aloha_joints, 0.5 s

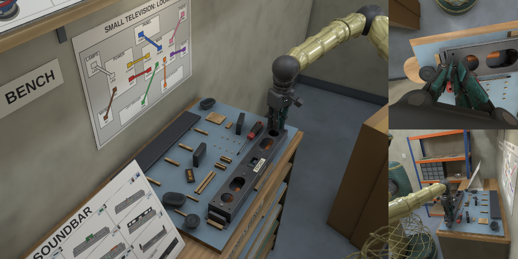R joints 122 76 58 131 95 84 -80, 529 -358 88, 0 1 -100, 73 68 0, 15. Torso joints 570. Base. Camera 631 727 897, 15 -77 -62, -98 -18 -1
[2.130, 1.325, 1.005, 2.292, 1.661, 1.469, -1.392, 0.13, 0.570, 0.000, 0.000, 0.000]

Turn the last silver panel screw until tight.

[2.106, 1.300, 1.029, 2.292, 1.664, 1.467, -2.434, 0.13, 0.569, 0.000, 0.000, 0.000]
